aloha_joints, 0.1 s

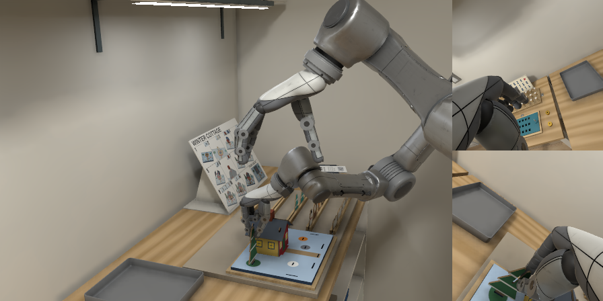R joints 28 13 -37 94 -7 -86 61, 669 -123 919, 6 -1 -100, 95 -29 6, 0, tips 17 43 134, 18 58 135, 7 48 72, -11 45 64. L joints 56 66 -35 133 61 -96 68, 589 252 1248, 0 0 -100, -100 0 0, 104, tips 9 10 133, 25 -112 135, 6 -113 135, -11 -113 131. Torso joints 850. Base. Camera 574 996 1465, 14 -95 -27, -99 -13 -3
[0.985, 1.159, -0.609, 2.318, 1.071, -1.683, 1.189, 1.00, 0.009, 0.010, 0.133, 0.025, -0.112, 0.135, 0.006, -0.113, 0.135, -0.011, -0.113, 0.131, 0.488, 0.235, -0.649, 1.641, -0.125, -1.497, 1.063, 0.00, 0.017, 0.043, 0.134, 0.018, 0.058, 0.135, 0.007, 0.048, 0.072, -0.011, 0.045, 0.064, 0.850, 0.000, 0.000, 0.000]

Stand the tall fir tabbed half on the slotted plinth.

[0.985, 1.159, -0.609, 2.318, 1.071, -1.683, 1.189, 1.00, 0.009, 0.010, 0.133, 0.025, -0.112, 0.135, 0.006, -0.113, 0.135, -0.011, -0.113, 0.131, 0.488, 0.231, -0.643, 1.636, -0.118, -1.500, 1.067, 0.00, 0.016, 0.048, 0.132, 0.019, 0.053, 0.133, 0.007, 0.048, 0.072, -0.011, 0.045, 0.063, 0.850, 0.000, 0.000, 0.000]
